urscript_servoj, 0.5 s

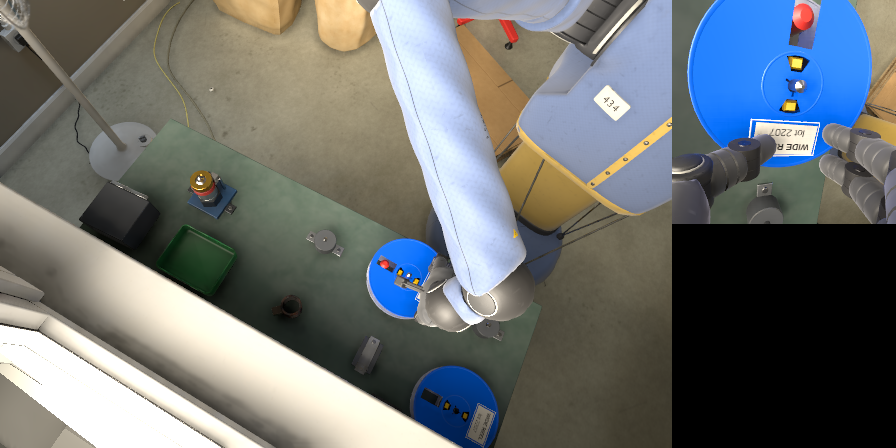R joints 119 16 -122 104 -70 39 -30, 660 -48 882, -31 -10 -95, -89 -32 32, 40, tips 0 -19 177, 15 44 178, -15 44 178. Torso joints 542. Base. Camera 958 -80 1742, -28 -24 -93, -72 70 4
servoj([2.0834, 0.2860, -2.1348, 1.8085, -1.2266, 0.6769, -0.5172])
rq_move(187)
set_thumb([0.000, -0.019, 0.177])
set_index([0.015, 0.044, 0.178])
set_middle([-0.015, 0.044, 0.178])
set_torso([0.542])
set_base([0.000, 0.000, 0.0000])

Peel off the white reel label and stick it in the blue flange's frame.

servoj([2.0910, 0.3430, -2.1009, 1.9276, -1.2213, 0.6385, -0.4425])
rq_move(173)
set_thumb([0.000, -0.027, 0.180])
set_base([0.000, 0.000, 0.0003])
